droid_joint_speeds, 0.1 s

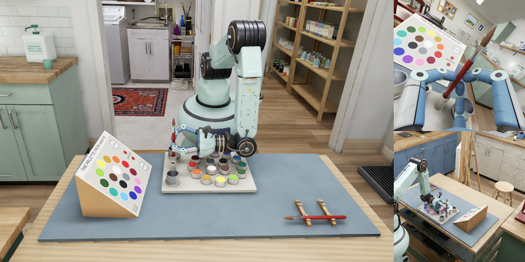R joints -8 50 118 -81 93 -97, 374 -193 117, -2 -100 2, -100 2 2, 12, tips 0 -15 132, 11 8 131, -11 8 132. Torso joints 285. Base. Camera 1213 -171 591, -89 7 -45, 6 100 3

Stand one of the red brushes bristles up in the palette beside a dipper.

[0.03, 0.04, -0.03, -0.03, -0.01, 0.01, 0.94, 0.000, 0.000, 0.000, 0.000, 0.000, 0.000, 0.000, 0.000, 0.000, 0.000, 0.000, 0.000, 0.00]
